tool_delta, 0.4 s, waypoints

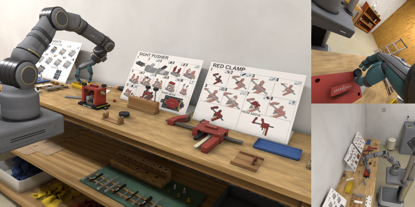R -337 298 1317, 0 100 1, -99 0 -16, 29, tips 13 19 104, 20 60 106, 5 60 105. Base. Camera 422, 2 28 96, 100 -7 0

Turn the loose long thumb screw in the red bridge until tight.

R501501507499500414501t500500500i500499500m500500500 B500500500
